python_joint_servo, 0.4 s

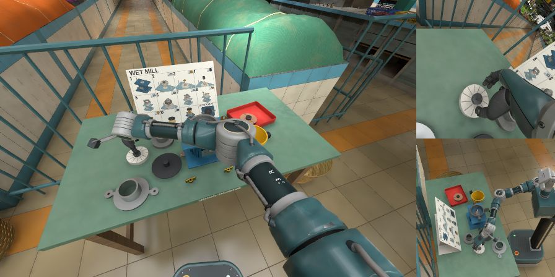R joints 77 -10 -90 66 50 -61 50, 562 289 62, 0 0 -100, 83 56 0, 55, tips 15 12 125, 23 82 126, 6 82 125, -10 40 66, -22 39 60. Torso joints 610. Base. Head -3 47. Camera 133 -5 570, 67 -4 -74, -6 -100 0
arm.servo_j([1.349, -0.169, -1.563, 1.151, 0.872, -1.057, 0.866])
arm.gripper.move(0.055)
arm.move_thumb(0.015, 0.012, 0.125)
arm.move_index(0.023, 0.082, 0.126)
arm.move_middle(0.006, 0.082, 0.125)
arm.move_ring(-0.010, 0.040, 0.066)
arm.move_little(-0.022, 0.039, 0.060)
torso.move(0.610)
base.move(0.000, 0.000, 0.000)
head.move(-0.060, 0.828)

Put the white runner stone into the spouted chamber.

arm.servo_j([1.345, -0.173, -1.595, 1.138, 0.874, -1.027, 0.882])
arm.gripper.move(0.047)
arm.move_thumb(0.015, 0.018, 0.125)
arm.move_index(0.023, 0.077, 0.126)
arm.move_middle(0.006, 0.077, 0.125)
arm.move_little(-0.021, 0.039, 0.060)
head.move(-0.062, 0.827)
